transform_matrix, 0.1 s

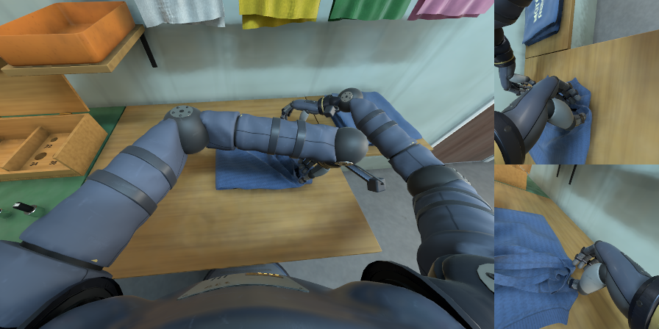R 639 -194 841, 3 39 -92, 68 67 30, 28, tips 15 25 124, 21 69 125, 4 69 125, -13 70 122, -28 72 109. L 388 -203 842, -1 38 -92, -73 63 27, 29, tips 15 -25 124, 21 -68 125, 3 -69 125, -12 -69 122, -28 -72 110. Base. Head -3 54. Camera 123 -4 1292, 58 -3 -81, -5 -100 0
right matrix: -0.737 0.676 0.026 0.639 0.631 0.673 0.387 -0.194 0.244 0.301 -0.922 0.841; gripper: 0.028; thumb: 0.015 0.025 0.124; index: 0.021 0.069 0.125; middle: 0.004 0.069 0.125; ring: -0.013 0.070 0.122; little: -0.028 0.072 0.109
left matrix: -0.683 -0.730 -0.014 0.388 -0.678 0.627 0.385 -0.203 -0.272 0.272 -0.923 0.842; gripper: 0.029; thumb: 0.015 -0.025 0.124; index: 0.021 -0.068 0.125; middle: 0.003 -0.069 0.125; ring: -0.012 -0.069 0.122; little: -0.028 -0.072 0.110
base: 0.000 0.000 0.000
head: -0.049 0.951

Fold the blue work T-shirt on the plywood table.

right matrix: -0.731 0.683 0.003 0.638 0.644 0.689 0.333 -0.199 0.225 0.245 -0.943 0.856; gripper: 0.034; thumb: 0.015 0.022 0.124; index: 0.021 0.071 0.125; middle: 0.004 0.071 0.125; ring: -0.013 0.072 0.122; little: -0.028 0.073 0.109
left matrix: -0.683 -0.730 -0.013 0.390 -0.692 0.641 0.331 -0.208 -0.233 0.235 -0.944 0.856; gripper: 0.034; thumb: 0.015 -0.022 0.124; index: 0.021 -0.071 0.125; middle: 0.004 -0.071 0.125; ring: -0.012 -0.072 0.122; little: -0.028 -0.074 0.110
head: -0.048 0.951
